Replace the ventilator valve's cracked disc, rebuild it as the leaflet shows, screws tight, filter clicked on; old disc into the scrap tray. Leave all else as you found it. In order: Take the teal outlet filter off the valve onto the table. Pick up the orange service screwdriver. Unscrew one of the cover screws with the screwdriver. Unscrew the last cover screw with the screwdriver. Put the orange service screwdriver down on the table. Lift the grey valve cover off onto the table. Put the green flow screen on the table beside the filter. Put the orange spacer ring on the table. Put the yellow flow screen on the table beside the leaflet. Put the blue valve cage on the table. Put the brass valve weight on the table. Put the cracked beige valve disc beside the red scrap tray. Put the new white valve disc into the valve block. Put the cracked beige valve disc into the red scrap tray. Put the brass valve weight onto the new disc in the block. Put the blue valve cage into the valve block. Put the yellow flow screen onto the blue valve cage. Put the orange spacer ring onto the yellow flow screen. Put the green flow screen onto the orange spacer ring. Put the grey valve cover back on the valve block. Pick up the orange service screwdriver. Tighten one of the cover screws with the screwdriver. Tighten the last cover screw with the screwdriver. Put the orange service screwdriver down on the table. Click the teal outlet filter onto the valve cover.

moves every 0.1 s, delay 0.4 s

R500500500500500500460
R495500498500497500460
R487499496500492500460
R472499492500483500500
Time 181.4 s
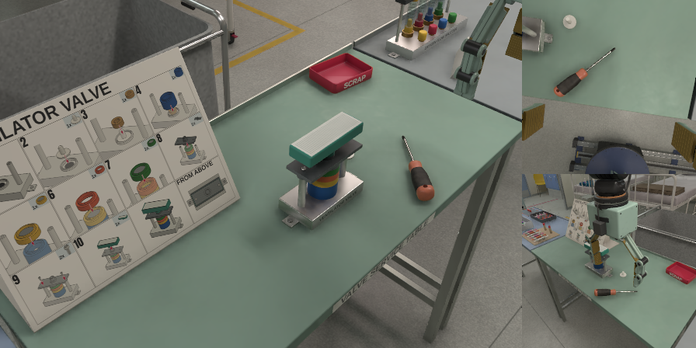C541 R606630469500600500570500571176e679463425

R458498487500475500460
R448497484500469500460
R445497482500467500460
R444497483500466501467
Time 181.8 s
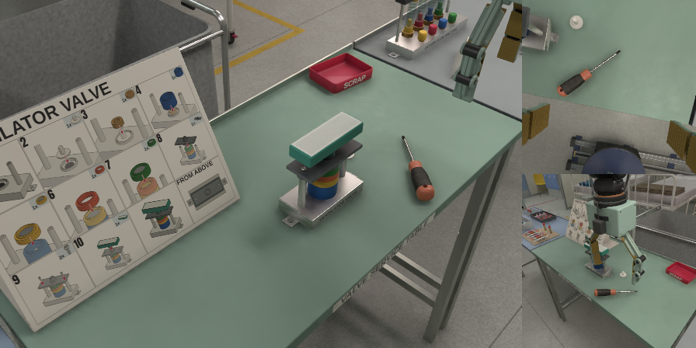C541 R600629467500600500561500579152e676465424

R444498483500466501500
R444497483500466502500
R444497483499466502500
R444497483499466502500
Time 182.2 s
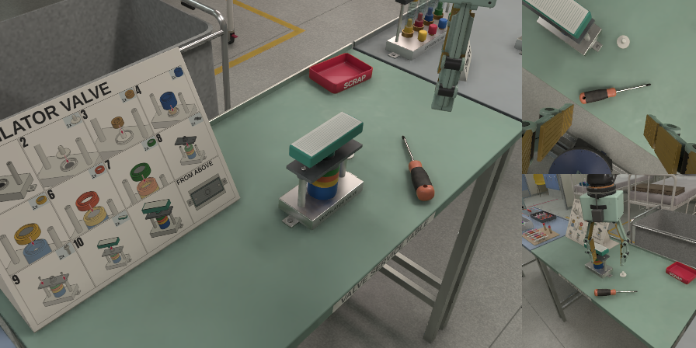C541 R578628460502600500519500598094e663472421

R444498483499466502500
R446498484500467502500
R451498485500470503500
R463498489500478503500
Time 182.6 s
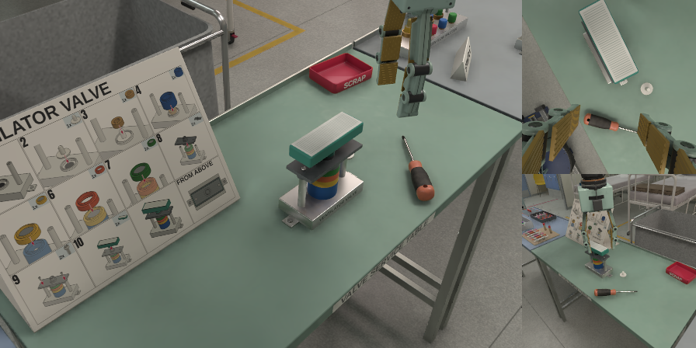C541 R556626453502600500471501596090e649481418

R476499493500485502500
R487499497500492502500
hold
hold
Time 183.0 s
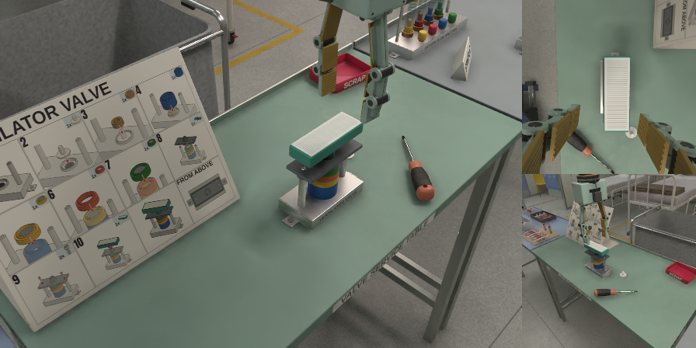C541 R536625446502600500434501575090e638492415

R500501500500501501484
R499509500
R498518499
R497530499
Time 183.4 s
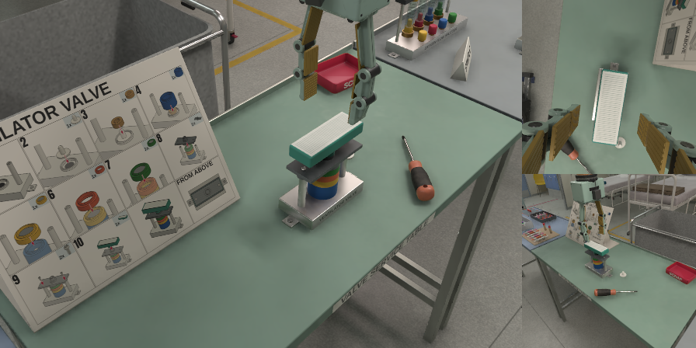C541 R533625445501600500429500570090e636493415

R496536499
R498532499
R499521499500499501500
R500507500
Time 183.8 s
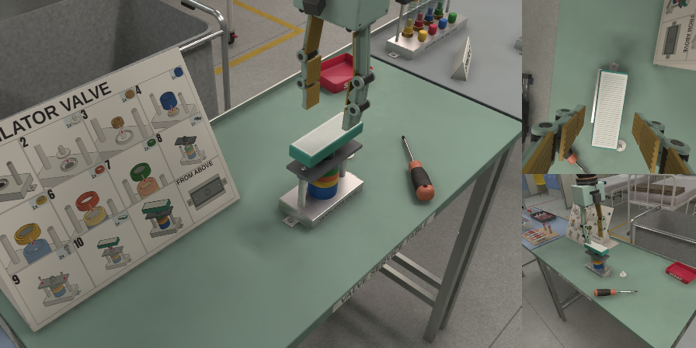C541 R532632445501600500429500571074e634496415

R500502500500500501500
hold
R501500500500500500460
R500500500500500500460
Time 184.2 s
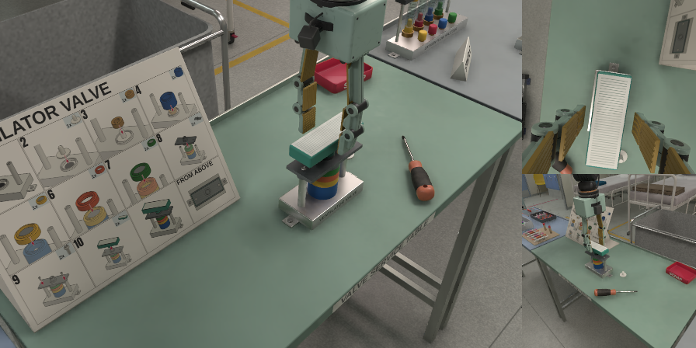C541 R532641445500600500429500570074e631500416

R500500500500500500460
R500500500500500500460
R499500501500500500460
R499500501500500500490
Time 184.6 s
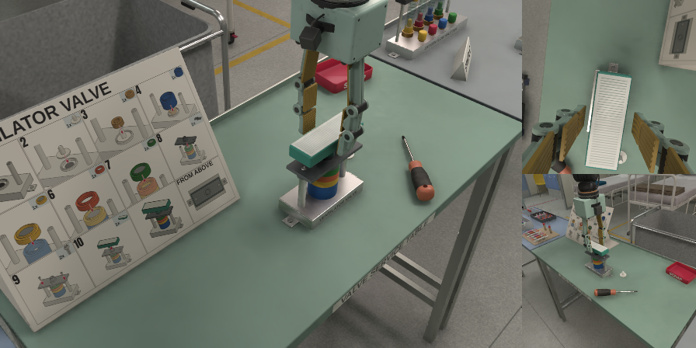C541 R532642445500600500429500570061e631500416

R499500501500500500490
R499500501500500500490
hold
hold
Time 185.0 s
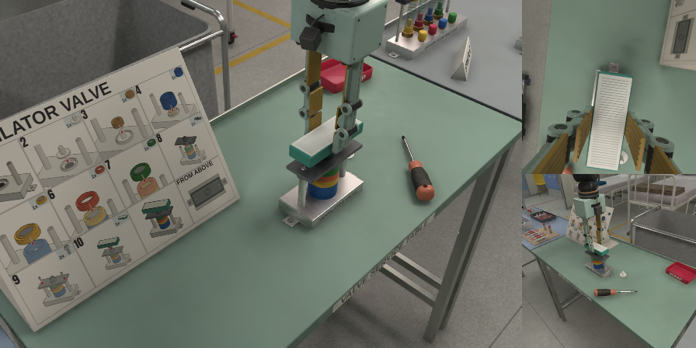C541 R532642445500600500429500570049e631500416

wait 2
R499495501
R499489501
R499481501
R499480501
R499482501
R500487500
R500494499
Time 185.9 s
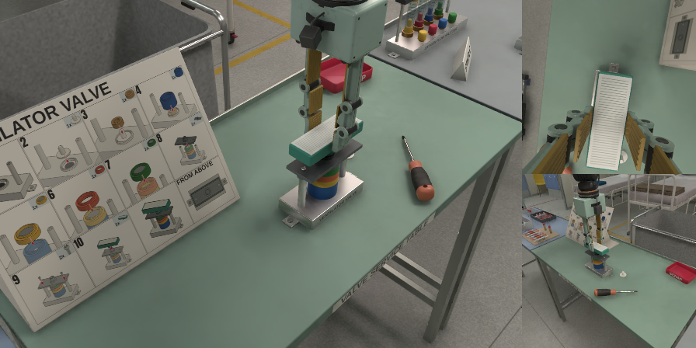C541 R532639445500600500429500570049e632498416

hold
R500500500
hold
hold
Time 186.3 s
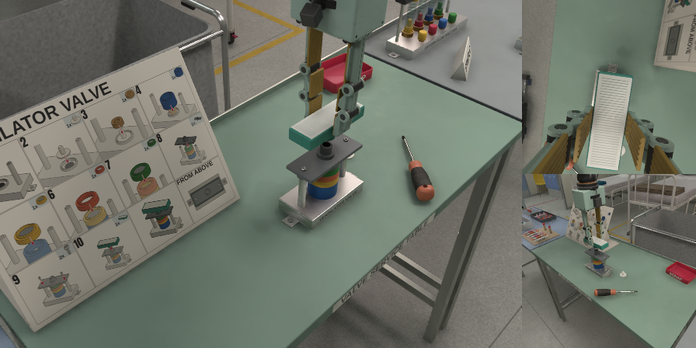C541 R532632445500600500429500570049e634496415

hold
hold
hold
hold
R503500508
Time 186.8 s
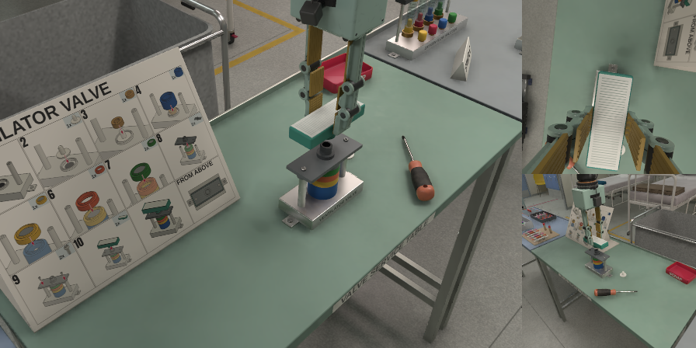C541 R532632445500600500429500570049e633496415

R506501519
R511501536
R515502548
R518504555
R518508556
R517516554
R516524551
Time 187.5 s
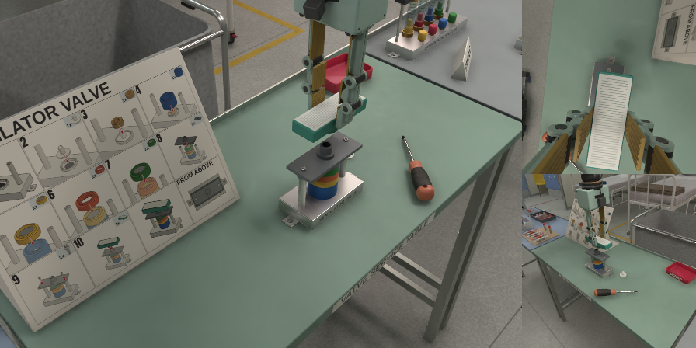C541 R535633455500600500429500570049e635497422

R515531548
R514535546
R514537545
R514538545
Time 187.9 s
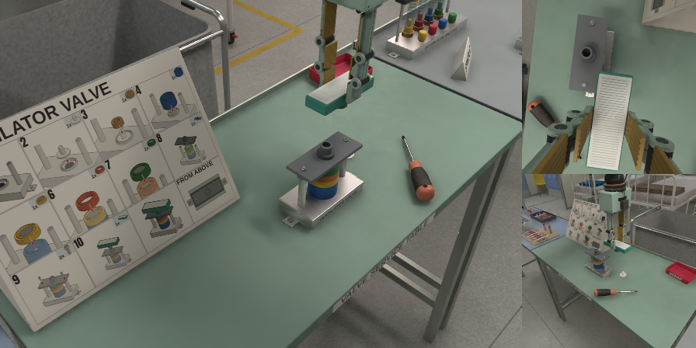C541 R542637477500600498429501570049e637501436

R514536544
R513536541
R509532529
R504529516
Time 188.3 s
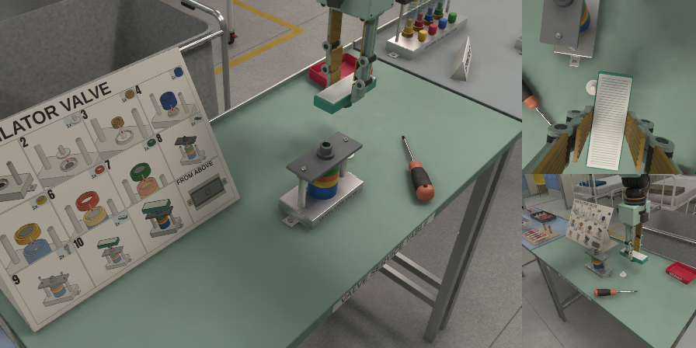C541 R547652496501600499429502570049e636510448

R502521506
R500514501
R500506499
hold
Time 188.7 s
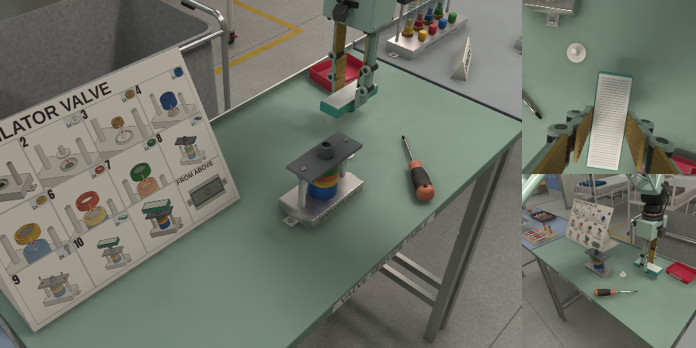C541 R552666511500600498429502570049e635520458

hold
R500501500500500500525
hold
hold
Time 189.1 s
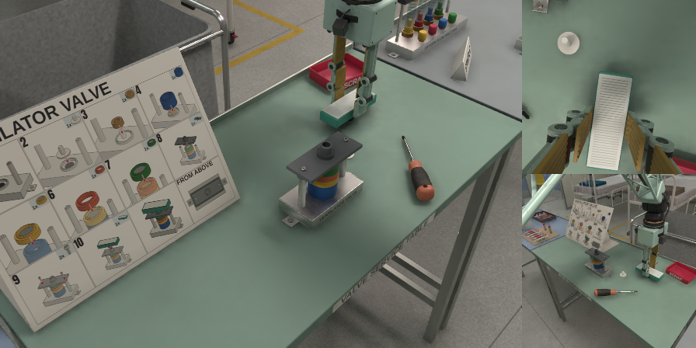C541 R552671512500600500429500570049e634521458

hold
hold
hold
hold
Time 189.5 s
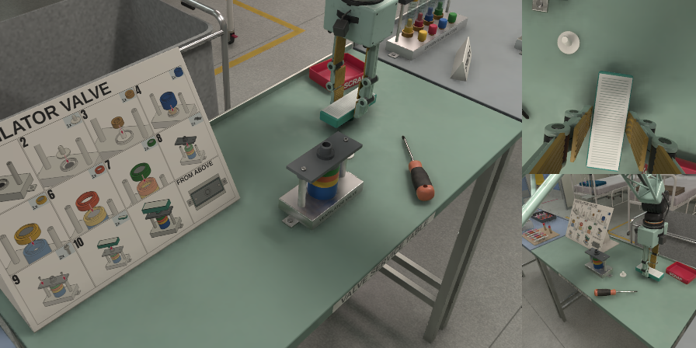C541 R552671512500600500429500570067e634521458

hold
R500492500
R500484499500501500500
R502476495500506500500
R505477488500513500484
R511485479500524500500
